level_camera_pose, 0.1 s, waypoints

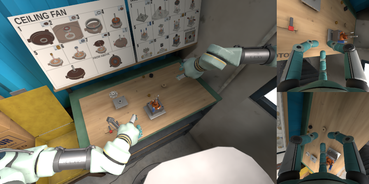R 228 488 464, -15 85 50, 18 52 -84, 31, tips 0 -24 147, 21 12 147, -20 12 146. L -23 571 222, 21 69 70, 21 -73 65, 29, tips 0 22 147, 19 -11 147, -20 -12 147. Base. Camera 683, -1 82 58, 100 1 0
R557622366485585550518552416031t500500500i500500500m500500500 L494643305521569570521427565029t500500500i500500500m500500500 B500500500

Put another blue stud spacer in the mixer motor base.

R557622366485586549518552416031i499500500 L476649293534568565531427560029t500501500i499501500
